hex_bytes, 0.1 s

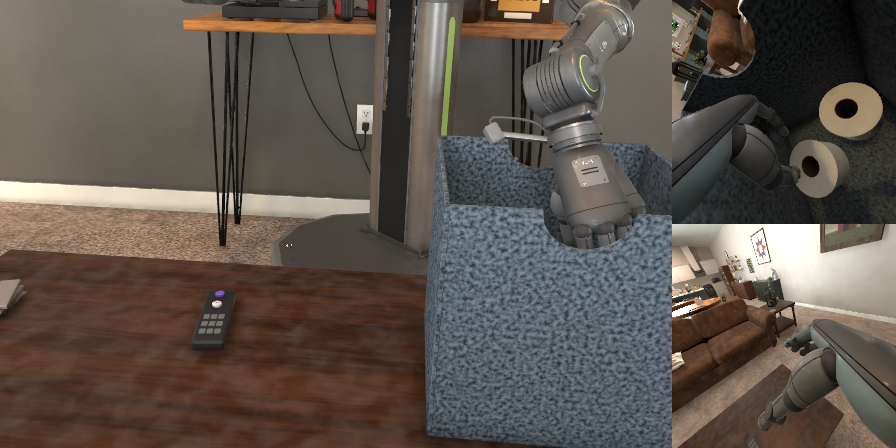R -382 -123 1181, 27 68 -68, -90 -8 -43, 114, tips 18 -13 147, 25 124 148, 5 125 149, -15 125 145, -33 123 122. L 329 379 769, 22 96 17, -6 -16 99, 56, tips 18 -19 148, 25 -92 149, 5 -92 149, -15 -93 145, -33 -95 130. Camera 567, 0 38 93, 100 -1 0

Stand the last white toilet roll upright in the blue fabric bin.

80080080080080080000080080080080080080080080080080080080080080080082383574D8B279385983A800800800800800800800800800800800800800800800
